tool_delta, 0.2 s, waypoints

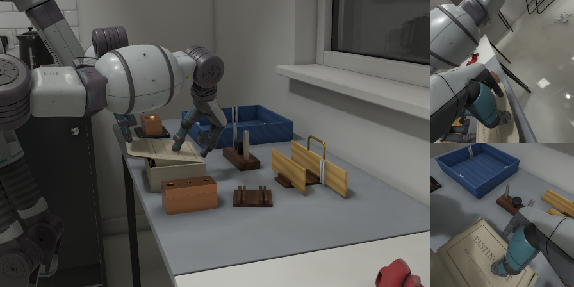R -72 362 1242, -49 87 6, 72 37 59, 49, tips 21 11 153, 21 105 155, 9 55 93. L -236 308 1215, 16 99 4, -27 0 96, 23, tips 21 -27 153, 22 -88 155, 9 -55 93. Base. Camera 440, -1 27 96, 100 3 0

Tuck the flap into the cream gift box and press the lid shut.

R500500506493501498499t499501501i500500500 L482485509501507500500t500500500i500500500m500500499 B500501500
